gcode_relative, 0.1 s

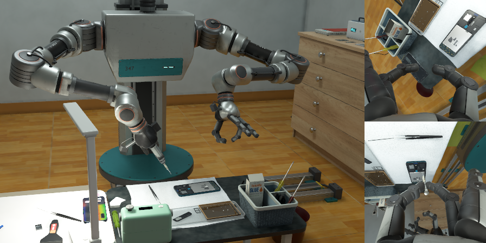R 470 -30 134, -15 50 -85, -98 -19 6, 0, tips 0 -10 144, 23 87 141, 0 7 146, -23 87 141. L 468 220 175, 52 -6 -85, -72 -57 -40, 23, tips 0 21 129, 23 -102 129, 0 -20 131, -23 -103 129. Camera 1861 -316 748, -92 24 -32, 24 97 2

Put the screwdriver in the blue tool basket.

T1 G91 G1 X3.9 Y10.0 Z5.0 A-1.2 B-0.9 C0.5 S0.0
T2 G91 G1 X0.0 Y0.0 Z0.0 A0.0 B0.0 C0.0 S23.6
